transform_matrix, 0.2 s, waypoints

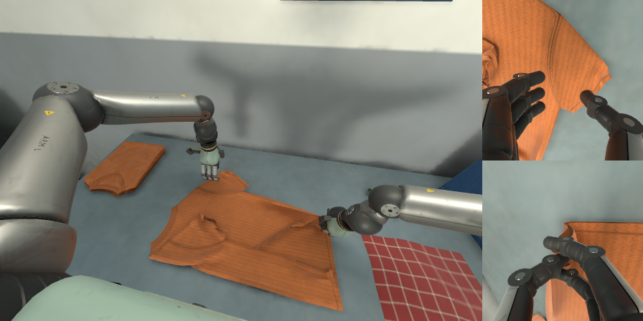R 484 -244 69, 39 1 -92, -92 -1 -39, 0, tips 0 0 142, 23 -13 140, 0 13 149, -23 -9 140. L 587 232 135, 4 -1 -100, 100 2 4, 46, tips 0 32 145, 23 -31 147, 0 -31 147, -23 -31 147. Base. Head 12 45. Camera 135 17 692, 69 15 -71, 21 -98 0
right matrix: 0.008 -0.920 0.391 0.484 -1.000 -0.006 0.007 -0.244 -0.004 -0.391 -0.920 0.069; gripper: 0.000; thumb: 0.000 0.000 0.142; index: 0.023 -0.013 0.140; middle: 0.000 0.013 0.149; ring: -0.023 -0.009 0.140
left matrix: -0.016 0.999 0.036 0.587 1.000 0.016 -0.013 0.232 -0.013 0.035 -0.999 0.135; gripper: 0.046; thumb: 0.000 0.032 0.145; index: 0.023 -0.031 0.147; middle: 0.000 -0.031 0.147; ring: -0.023 -0.031 0.147
base: 0.000 0.000 0.000
head: 0.209 0.784

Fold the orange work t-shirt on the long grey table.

right thumb: 0.000 0.019 0.128; middle: 0.000 -0.012 0.138; ring: -0.023 -0.010 0.139
left matrix: -0.016 1.000 0.026 0.615 1.000 0.016 -0.014 0.226 -0.015 0.026 -1.000 0.119; ring: -0.023 -0.030 0.147
